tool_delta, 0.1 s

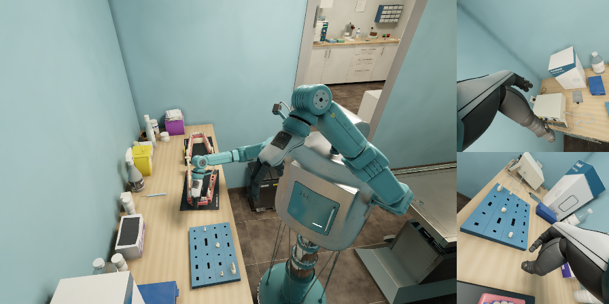R -167 978 896, -1 100 1, -24 0 -97, 14, tips 15 26 125, 15 67 126, 6 44 74. L 94 415 446, -5 100 -5, 68 8 73, 96, tips 15 12 123, 21 -106 124, 4 -106 125. Base. Camera 1108, 0 58 81, 100 1 0

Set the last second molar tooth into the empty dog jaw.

R523523501499501466501t500500500i500499500m500500500 L500500500 B500500500
